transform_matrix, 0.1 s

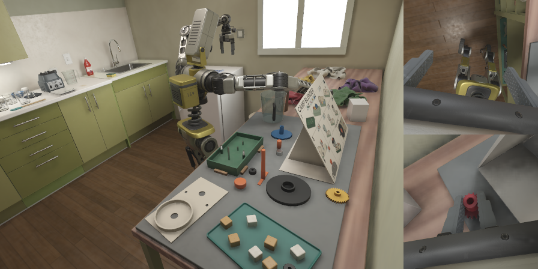R 538 -597 983, 4 -76 -64, -100 -6 0, 20. L 377 145 1311, 0 0 -100, 0 -100 0, 110. Base. Camera -632 -1233 1589, 41 78 -47, 85 -51 -12
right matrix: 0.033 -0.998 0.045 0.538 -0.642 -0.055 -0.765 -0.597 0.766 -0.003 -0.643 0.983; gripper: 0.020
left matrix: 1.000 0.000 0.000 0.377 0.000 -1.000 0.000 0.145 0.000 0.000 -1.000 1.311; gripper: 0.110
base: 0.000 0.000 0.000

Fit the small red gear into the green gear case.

right matrix: 0.031 -0.999 0.045 0.537 -0.642 -0.054 -0.765 -0.597 0.766 -0.005 -0.643 1.014; gripper: 0.000
left matrix: 1.000 0.000 0.000 0.376 0.000 -1.000 0.000 0.145 0.000 0.000 -1.000 1.311
